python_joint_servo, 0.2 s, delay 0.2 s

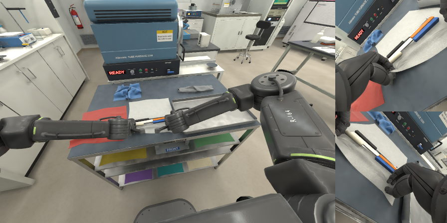R joints 96 35 -118 122 38 -70 104, 479 -86 12, 4 0 -100, 100 1 4, 10, tips 13 30 103, 18 51 105, 3 55 105, -10 52 102, -23 53 92. L joints 93 38 -115 121 37 -69 98, 489 95 11, 4 0 -100, -100 3 -4, 0, tips 14 -38 100, 18 -51 104, 3 -51 104, -11 -50 102, -23 -52 92. Torso joints 613. Base. Camera 131 -15 504, 68 -13 -72, -19 -98 0
right.servo_j([1.674, 0.607, -2.067, 2.133, 0.665, -1.228, 1.817])
right.gripper.move(0.010)
right.move_thumb(0.013, 0.030, 0.103)
right.move_index(0.018, 0.051, 0.105)
right.move_middle(0.003, 0.055, 0.105)
right.move_ring(-0.010, 0.052, 0.102)
right.move_little(-0.023, 0.053, 0.092)
left.servo_j([1.615, 0.657, -2.001, 2.105, 0.652, -1.212, 1.713])
left.gripper.move(0.000)
left.move_thumb(0.014, -0.038, 0.100)
left.move_index(0.018, -0.051, 0.104)
left.move_middle(0.003, -0.051, 0.104)
left.move_ring(-0.011, -0.050, 0.102)
left.move_little(-0.023, -0.052, 0.092)
torso.move(0.613)
base.move(0.000, 0.000, 0.000)

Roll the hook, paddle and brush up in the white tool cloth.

right.servo_j([1.675, 0.603, -2.075, 2.129, 0.657, -1.224, 1.824])
right.gripper.move(0.011)
right.move_thumb(0.013, 0.025, 0.105)
right.move_index(0.018, 0.054, 0.106)
right.move_middle(0.004, 0.054, 0.106)
right.move_ring(-0.010, 0.054, 0.102)
right.move_little(-0.023, 0.056, 0.092)
left.servo_j([1.614, 0.656, -2.003, 2.100, 0.651, -1.209, 1.712])
left.gripper.move(0.005)
left.move_thumb(0.013, -0.033, 0.103)
left.move_middle(0.003, -0.051, 0.105)
left.move_ring(-0.011, -0.048, 0.102)
left.move_little(-0.023, -0.050, 0.092)
